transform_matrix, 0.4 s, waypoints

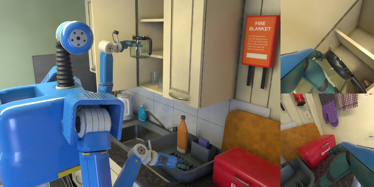R 493 -165 1117, 77 33 -54, 40 -92 1, 96, tips 15 -12 123, 21 106 124, 4 106 125. L 606 319 1631, 87 -48 -8, -48 -88 0, 96, tips 15 12 122, 21 -111 121, 3 -114 121. Base. Camera -202 -943 1766, 51 81 -28, 84 -54 -2
right matrix: 0.496 0.398 0.772 0.493 0.220 -0.917 0.332 -0.165 0.840 0.005 -0.542 1.117; gripper: 0.096; thumb: 0.015 -0.012 0.123; index: 0.021 0.106 0.124; middle: 0.004 0.106 0.125
left matrix: 0.066 -0.481 0.874 0.606 -0.039 -0.877 -0.479 0.319 0.997 -0.002 -0.077 1.631; gripper: 0.096; thumb: 0.015 0.012 0.122; index: 0.021 -0.111 0.121; middle: 0.003 -0.114 0.121
base: 0.000 0.000 0.000

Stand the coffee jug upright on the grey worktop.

right matrix: 0.496 0.398 0.772 0.493 0.219 -0.917 0.332 -0.166 0.840 0.005 -0.543 1.116
left matrix: 0.069 -0.484 0.873 0.611 -0.037 -0.875 -0.482 0.300 0.997 0.001 -0.078 1.533; gripper: 0.095; thumb: 0.016 -0.014 0.125; index: 0.020 -0.089 0.126; middle: 0.004 -0.100 0.123
